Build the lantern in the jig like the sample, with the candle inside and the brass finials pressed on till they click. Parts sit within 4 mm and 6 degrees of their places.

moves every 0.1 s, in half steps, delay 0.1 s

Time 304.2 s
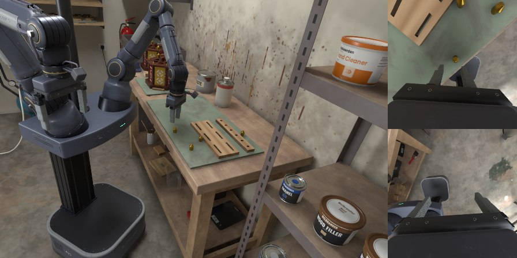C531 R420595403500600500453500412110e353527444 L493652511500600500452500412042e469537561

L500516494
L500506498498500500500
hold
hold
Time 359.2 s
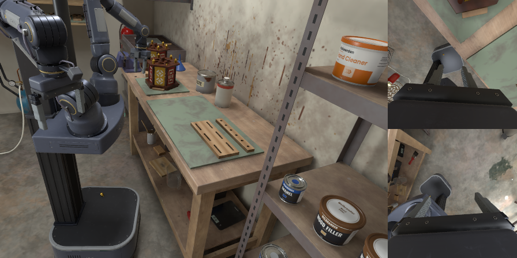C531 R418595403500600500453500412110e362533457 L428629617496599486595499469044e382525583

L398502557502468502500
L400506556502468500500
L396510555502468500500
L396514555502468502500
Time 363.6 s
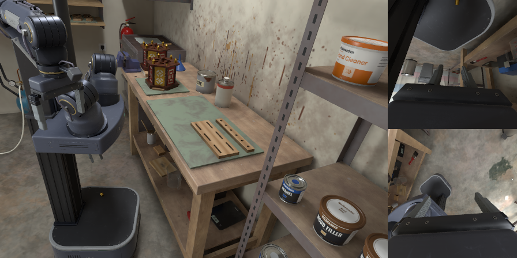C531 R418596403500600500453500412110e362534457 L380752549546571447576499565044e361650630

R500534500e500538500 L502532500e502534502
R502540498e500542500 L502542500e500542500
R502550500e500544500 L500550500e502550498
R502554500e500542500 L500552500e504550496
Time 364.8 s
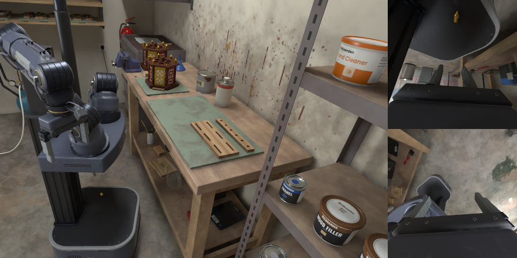C531 R418624403500600500453500412110e362561457 L380780549546571447576500565044e362678629

R500542500e500542500 L500542500e500542500
R502540500e500540500 L500540500e500540500
R502538500e500540500 L502538500e498538500
R502540500e500542500 L500540500e500540500
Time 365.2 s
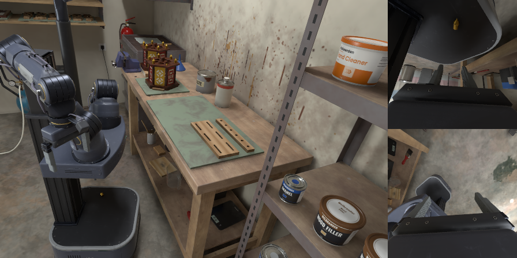C531 R418633403500600500453500412110e361570457 L380788549546571447576500565044e362686629

R502540498e500540500 L500540500e500540500
R502542498e500540500 L500542500e500542500
R502540500e500542500 L502540500e500540500
R500540500e500542500 L500540500e500540502
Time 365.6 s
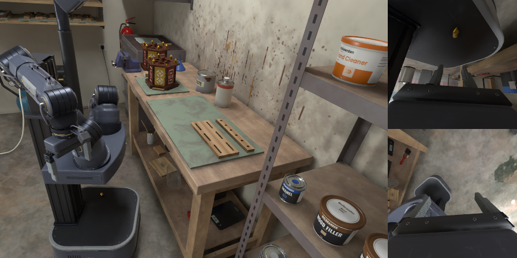C531 R418641403500600500453500412110e362578457 L380797549546571447576500565044e362695629

R500542500e500544500 L500542500e500542500
R500542500e500542500 L500540500e500542500
R502542500e500542500 L500540500e500540500
R502536500e500540500 L500536500e498538502
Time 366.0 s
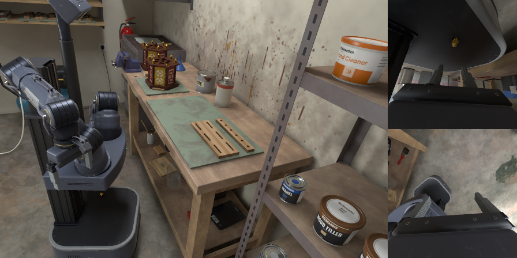C531 R418650403500600500453500412110e361587457 L380806549546571447576499565044e362704629

R502528500e500542500 L500530500e496532504
R500518500e500530500 L502518500e496522504
R500510500e500514500 L502508500e498510502
hold
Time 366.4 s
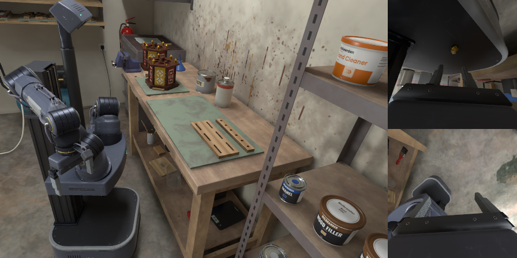C531 R418655403500600500453500412110e361594457 L381810549546571447576499565044e361709630

hold
L498516504
L497530510498502502500
L497542510498504502500
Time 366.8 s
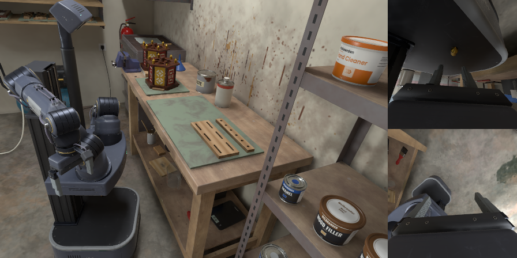C531 R418655403500600500453500412110e361594457 L380813550546571446576500565044e364711630

L499548508
L500542504
L500532502
L498520500
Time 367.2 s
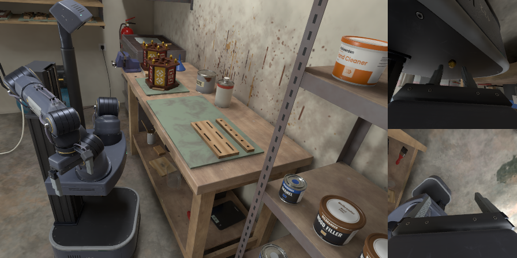C531 R418655403500600500453500412110e361594457 L380822551545571445577501564044e368717627

L500510500
hold
hold
L500500500500500500460
L500500500500500500460
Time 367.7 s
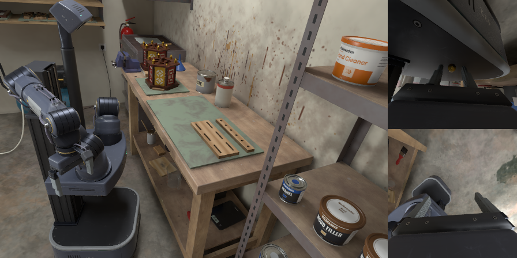C531 R418655403500600500453500412110e361594457 L380823551545571445577501564044e368718626

L500500500500500500460
L500500500500500500461
hold
hold
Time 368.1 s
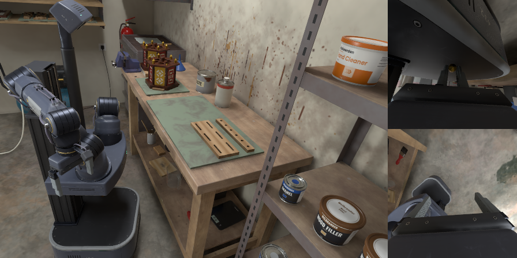C531 R418655403500600500453500412110e361594457 L380823551545570445577501564018e368718626

L500498500
L500492500
L500480500
L500466500
L500456498
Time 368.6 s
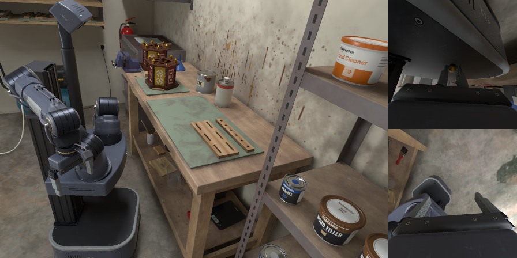C531 R418655403500600500453500412110e361594457 L380820551545571445577501564018e367715628

L502462500
L502474500
L500488500
L500494500
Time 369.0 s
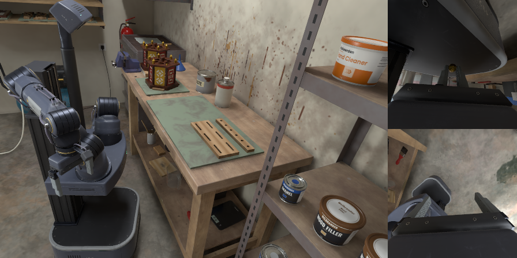C531 R418655403500600500453500412110e361594457 L380813551545571445577501564018e365710630

hold
hold
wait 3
L502502498
hold
